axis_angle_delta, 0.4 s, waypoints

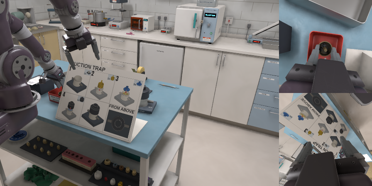R 393 -236 333, 34 -5 -94, -64 72 -27, 94. L 625 45 83, 42 -11 -90, -26 -97 0, 40. Base. Camera -392 -660 613, 87 22 -43, 25 -97 3

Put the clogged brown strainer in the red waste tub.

right position: 0.0 0.0 0.0; rotation: 0.86 -0.50 -0.03 0.4
left position: -3.4 1.2 7.0; rotation: 0.28 0.57 0.77 0.9
base: 0.0 0.0 0.0
